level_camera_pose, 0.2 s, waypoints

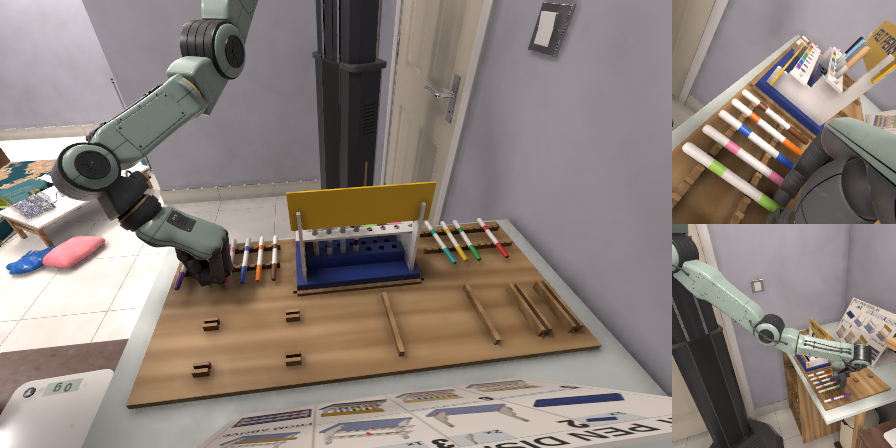R -245 452 411, -3 100 -7, 100 4 7, 0, tips 19 44 149, 21 69 151, 8 52 89, -13 49 79. Base. Camera 489, -1 62 79, 100 1 0
R439613353497600493600504507000t500500500i500500500m500500500r500500500 B500500500

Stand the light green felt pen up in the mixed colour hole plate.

R439607353t501509498i502491498m500500493r500500495
